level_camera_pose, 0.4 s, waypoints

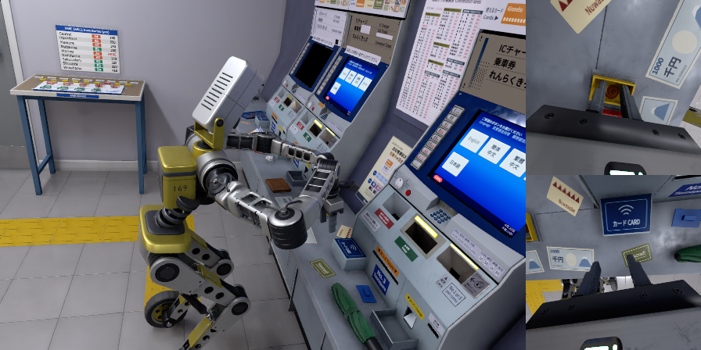R 288 646 988, 19 98 8, 36 0 -93, 47. L 318 753 1248, 5 98 -21, -98 0 -21, 25. Base. Camera 778, 5 44 89, 99 -11 0
R572661497519598508536500407047 L579688562505598479402500479025 B500500500

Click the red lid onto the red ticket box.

L579684562505598479402500479028
